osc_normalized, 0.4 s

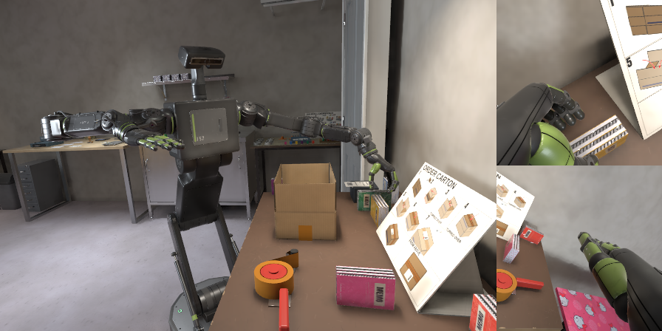R 453 -298 348, 43 17 -89, 82 33 46, 28, tips 56 104 74, 26 141 100, 4 154 102, -18 145 98, -40 123 85. L 569 493 138, 12 -36 -93, -74 -65 16, 48, tips 15 -16 124, 21 -79 125, 4 -79 125, -13 -79 121, -28 -81 110. Base. Camera 1262 -496 528, -84 49 -23, 51 86 -7

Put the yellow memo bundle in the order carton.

[0.000, 0.000, 0.000, 0.000, 0.000, 0.000, 0.40, 0.000, 0.000, 0.000, 0.000, 0.000, 0.000, 0.000, 0.000, 0.000, 0.000, 0.000, 0.000, 0.000, 0.000, 0.000, 0.011, -0.023, -0.249, 0.000, 0.000, -0.014, -0.25, 0.000, 0.000, 0.000, 0.000, 0.000, 0.000, 0.000, 0.000, 0.000, 0.000, 0.000, 0.000, 0.000, 0.000, 0.000, 0.000, 0.000, 0.000]
